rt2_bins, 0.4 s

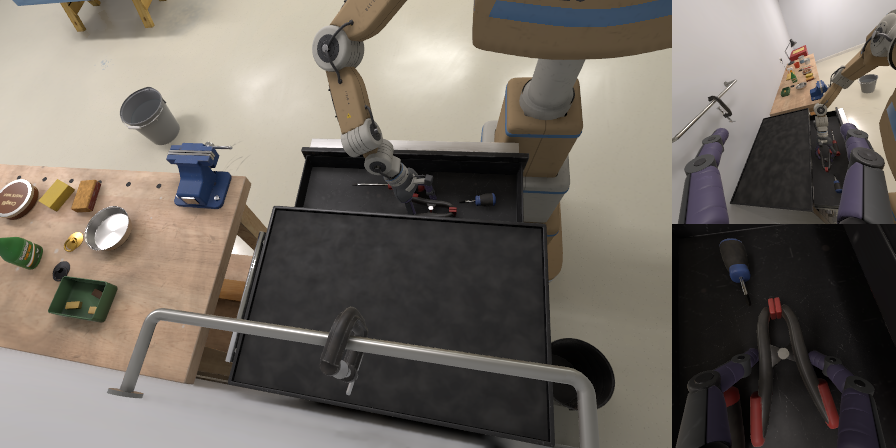R 299 -280 22, 13 51 -85, 97 -24 0, 55, tips 0 -36 146, 0 36 146. L 274 5 623, 26 -92 -29, -92 -15 -36, 126, tips 0 75 146, 0 -74 147. Camera 806 -251 1029, -39 -25 -89, -17 97 -20

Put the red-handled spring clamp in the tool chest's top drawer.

0 128 128 128 128 128 128 106 128 117 129 128 140 129 128 128 128 128 128 128 0 128 128 128 128 128 128
